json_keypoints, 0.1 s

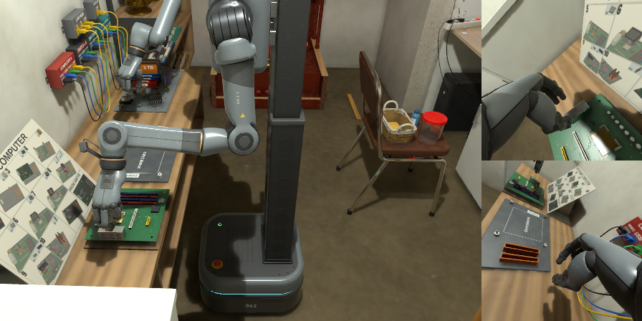R 452 -151 154, 0 0 -100, 50 87 0, 11, tips 17 27 124, 25 65 125, 6 44 75, -13 40 67. L 387 476 112, 0 -10 -99, -9 -99 10, 36, tips 18 -23 123, 26 -76 124, 6 -76 124, -13 -40 66. Base. Camera 34 1249 872, 1 -80 -60, -100 0 0
{"right": {"points": [451.5, -150.2, 274.2, 444.0, -164.1, 154.3, 459.4, -137.3, 154.2], "thumb": [16.8, 27.2, 124.0], "index": [25.2, 65.3, 124.8], "middle": [5.6, 43.9, 74.9], "ring": [-13.1, 40.4, 66.5]}, "left": {"points": [387.1, 488.1, 231.1, 384.2, 448.1, 114.5, 389.1, 504.0, 108.8], "thumb": [17.5, -23.0, 122.6], "index": [26.2, -75.7, 124.4], "middle": [5.6, -76.1, 123.6], "ring": [-13.1, -40.1, 65.8]}, "base": [0.0, 0.0, 0.000]}

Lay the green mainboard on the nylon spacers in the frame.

{"right": {"points": [451.6, -150.0, 274.4, 444.1, -163.9, 154.4, 459.5, -137.1, 154.3], "thumb": [17.0, 27.3, 124.0], "index": [25.0, 65.4, 124.8], "middle": [5.6, 43.9, 74.4], "ring": [-13.2, 40.5, 66.1]}, "left": {"points": [387.2, 488.2, 231.2, 384.1, 445.5, 114.9, 389.4, 506.7, 108.7], "thumb": [16.5, -18.0, 123.6], "index": [26.1, -76.3, 124.7], "middle": [5.6, -75.8, 124.7], "ring": [-13.1, -40.9, 66.9]}}
